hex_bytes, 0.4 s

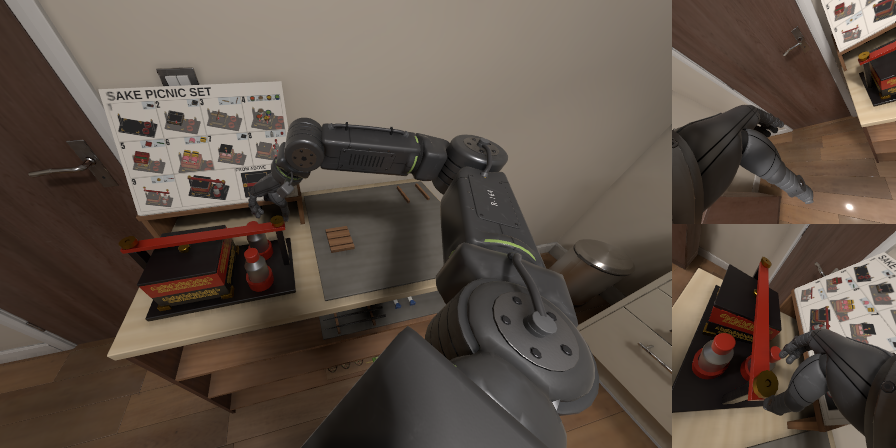R -150 340 399, 0 100 0, -95 0 30, 54, tips 10 6 104, 20 72 105, 6 73 105, -8 34 55, -18 33 50. L -506 166 -36, 0 100 0, 67 0 -74, 81, tips 13 10 103, 18 -89 104, 3 -90 105, -11 -90 102, -24 -88 86. Base. Head -42 43. Camera 1329, 0 68 74, 100 0 0

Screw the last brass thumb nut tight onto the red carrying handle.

82F7E880880080080053580D8037FF800800800800800800800800800800800800800800800800800800000800800800800800800800800800800800800800800800800800800800800
